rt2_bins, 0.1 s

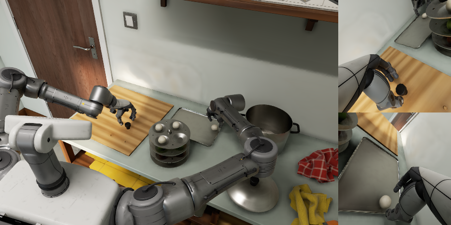R 773 -343 876, 16 -12 -98, 59 80 0, 30, tips 13 19 134, 16 83 135, 7 47 80, -11 44 71. L 660 94 886, 0 0 -100, -86 51 0, 46, tips 13 -20 134, 26 -81 136, 7 -82 135, -11 -43 72. Base. Camera -237 -385 1768, 74 21 -64, 27 -96 -1

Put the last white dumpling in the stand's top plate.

0 128 128 124 128 128 128 184 128 129 128 128 127 128 128 128 128 128 128 128 128 128 125 128 128 128 142 128 128 128 128 128 128 128 128 128 128 128 128 128 128 128
